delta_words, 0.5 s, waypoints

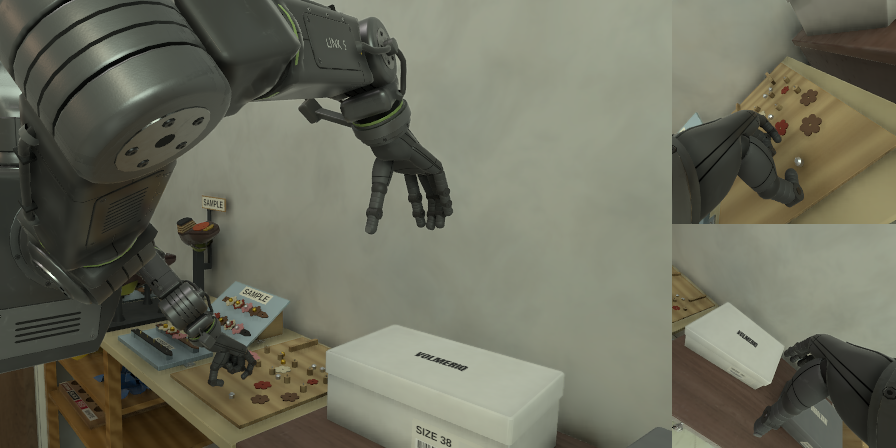R 79 76 613, 0 100 0, 73 0 68, 81, tips 13 -10 103, 18 89 104, 3 90 105, -11 90 102, -24 88 86. L -199 458 983, 0 100 0, -74 0 -67, 25, tips 13 -13 90, 13 -66 91, 6 -37 62, -8 -34 56, -18 -32 50. Base. Camera 494, 0 13 99, 100 -2 0

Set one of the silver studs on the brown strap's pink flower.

R right 0 L left 1 down 28 close 9t501495500i501509500m500500500r500500500l500500500 B500500500
